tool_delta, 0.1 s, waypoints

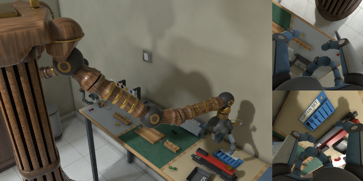R 433 955 1114, -5 100 -4, -76 -7 -65, 0, tips 0 -22 167, 89 0 178, 0 -26 113, -89 0 178. L -292 906 1515, 25 96 -10, -88 19 -43, 0, tips 0 30 167, 90 0 179, 0 26 113, -90 0 179. Base. Camera 1059, -1 48 88, 100 2 0

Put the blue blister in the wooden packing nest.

R510496500507501501501t500491501i501500500m500500500r499500500 L500500500500500500501t500500501i500500500m500500502r500500500 B501500500
